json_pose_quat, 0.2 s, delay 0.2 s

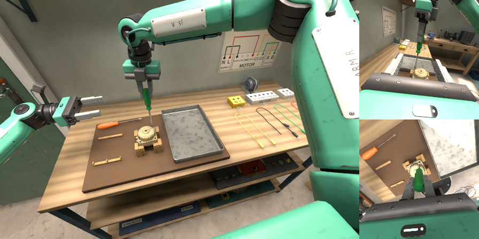R 616 -23 279, 1 1 -100, -28 -96 -1, 21. L 618 152 258, 0 -100 2, -100 0 0, 75. Base. Camera 136 -20 583, 71 -19 -68, -26 -97 0
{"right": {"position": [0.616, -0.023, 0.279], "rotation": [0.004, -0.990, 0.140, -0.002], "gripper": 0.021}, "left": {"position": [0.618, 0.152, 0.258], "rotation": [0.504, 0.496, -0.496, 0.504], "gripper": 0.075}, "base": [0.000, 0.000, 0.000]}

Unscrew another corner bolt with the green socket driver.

{"right": {"position": [0.615, -0.026, 0.265], "rotation": [0.002, -0.967, 0.254, -0.002], "gripper": 0.000}, "left": {"position": [0.618, 0.152, 0.259]}}
